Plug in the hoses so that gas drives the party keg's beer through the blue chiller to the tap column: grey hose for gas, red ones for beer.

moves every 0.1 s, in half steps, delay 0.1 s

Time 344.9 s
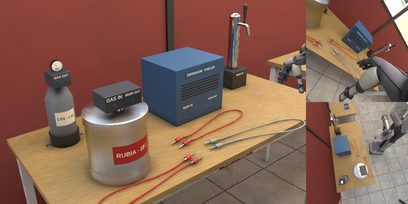C524 R603606507500600500468500595081t513490603i518589604m503590605r489590602e679573515

hold
Rm500499500
Ri498500500m500484499r500491501
Ri496500500m500463488r500464495
Ri496500500m501453468r502446473
Ri497500500m502465463r502457456
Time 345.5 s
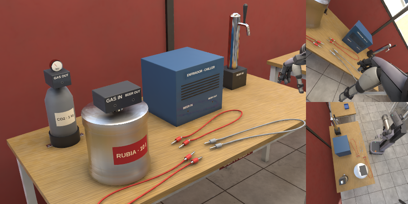C524 R603606507500600500468500595078t513490603i516589604m503571603r489576603e679573515

Rr502481461
Rr501497479
Rm500499494
Rm500500496r500500497
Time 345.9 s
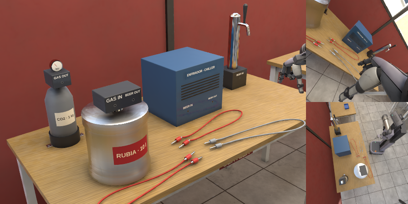C524 R603606507500600500468500595061t513489603i513589604m505536566r492534557e679573515

Rm500500497 B503503505
B512511519
B524522537
B533531552
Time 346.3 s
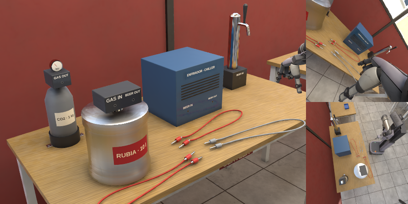C524 R598606506499600500465500594061t513489603i513589604m505536563r492534555e676573517

B538536560
B538537562
B535534557
B528527546
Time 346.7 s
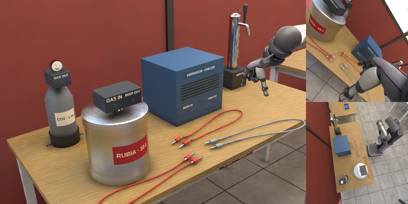C524 R569606503500600500449500586061t513489603i513589604m505536563r492534555e646573526

B518517530
hold
hold
hold
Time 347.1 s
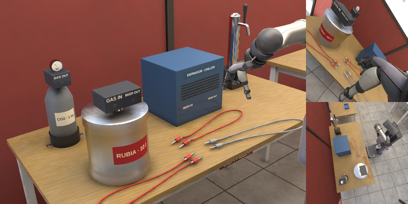C524 R557607499501600500442500582061t513489603i513589604m505536563r492534555e629573529

hold
hold
hold
hold
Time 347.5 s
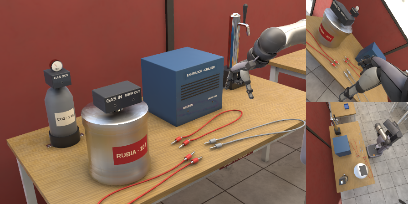C524 R559606499500600500443500582061t513489603i513589604m505536563r492534555e630573529

R500500500t500501500
R495508508498500502500t500509501i500492501
R491516519498498504500t500512501i500489501
R484532537494498508500t500515501i500486501
R476548555491496513500t500513500i500487500
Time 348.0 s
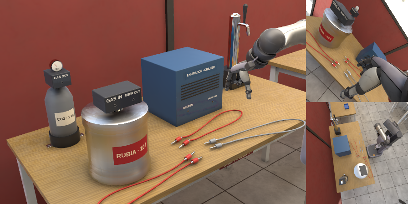C524 R558607500499600499442500582049t513497604i513581605m505536563r492534555e630573530

R467566574487494517500t500513500i500487500
R460576586485494519500t500513500i500488500
R458582592485494521500t500501500i500498500
R458584592485494521500t501512498i501488498m500500498r500500499
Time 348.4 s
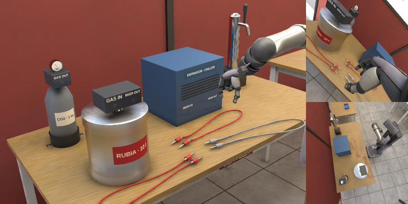C524 R553618512490599492440500580025t513513605i513565605m505536563r492534555e632578542

R458586592485492521500t500500499i500497500m500500499r501500500
R458586594483492521500t500503500i500496500r500500501
R456586593483494521500t500506499i500494499r500500501
R456584593483494521500t502526492i503475491m500500498r500500498
